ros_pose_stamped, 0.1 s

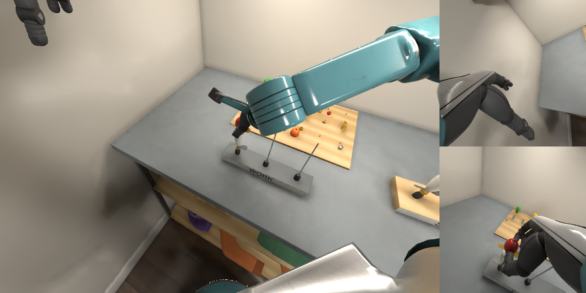R 466 -193 985, 30 24 -92, 65 -76 2, 15, tips 17 24 106, 18 65 108, 6 44 66. L 500 92 1245, 3 14 -99, -100 6 -2, 96, tips 15 12 123, 21 -106 124, 4 -106 125. Base. Head -19 50. Camera 153 -25 1326, 60 -21 -77, -33 -95 0
right_pose: {position: {x: 0.4660, y: -0.1931, z: 0.9845}, orientation: {x: -0.918, y: -0.344, z: -0.186, w: 0.059}}
right_gripper: {position: 0.0147}
right_thumb: {thumb_x: 0.0170, thumb_y: 0.0245, thumb_z: 0.1059}
right_index: {index_x: 0.0175, index_y: 0.0646, index_z: 0.1075}
right_middle: {middle_x: 0.0064, middle_y: 0.0439, middle_z: 0.0661}
left_pose: {position: {x: 0.5002, y: 0.0919, z: 1.2452}, orientation: {x: -0.685, y: 0.725, z: 0.039, w: 0.059}}
left_gripper: {position: 0.0960}
left_thumb: {thumb_x: 0.0152, thumb_y: 0.0120, thumb_z: 0.1231}
left_index: {index_x: 0.0212, index_y: -0.1057, index_z: 0.1242}
left_middle: {middle_x: 0.0041, middle_y: -0.1062, middle_z: 0.1253}
base: {forward: 0.0000, left: 0.0000, turn_left: 0.000}
head: {pan: -0.333, tilt: 0.880}

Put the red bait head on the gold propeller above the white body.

right_pose: {position: {x: 0.4660, y: -0.1932, z: 0.9835}, orientation: {x: -0.919, y: -0.344, z: -0.186, w: 0.059}}
right_gripper: {position: 0.0140}
right_thumb: {thumb_x: 0.0168, thumb_y: 0.0253, thumb_z: 0.1054}
right_middle: {middle_x: 0.0064, middle_y: 0.0439, middle_z: 0.0662}
left_pose: {position: {x: 0.5003, y: 0.0918, z: 1.2452}, orientation: {x: -0.685, y: 0.725, z: 0.039, w: 0.059}}
head: {pan: -0.330, tilt: 0.880}
